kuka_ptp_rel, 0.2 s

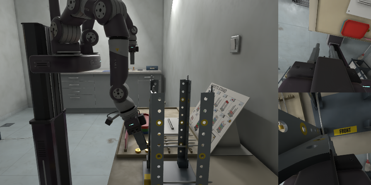R joints 38 58 37 85 -36 -22 -2, 395 -391 107, 37 -1 -93, 0 -100 1, 16. L joints 28 6 28 114 0 32 -27, 330 330 387, 0 0 -100, 1 -100 0, 34. Torso joints 928. Base. Camera 386 -1042 444, -1 98 -20, 100 0 -1

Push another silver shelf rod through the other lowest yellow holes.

R: PTP_REL {A1 0.09, A2 -0.06, A3 -0.07, A4 0.19, A5 -0.20, A6 0.29, A7 0.11}
R: GRIP(31.4)
L: PTP_REL {A1 0.02, A2 -0.05, A3 0.01, A4 0.05, A5 0.01, A6 -0.02, A7 -0.03}
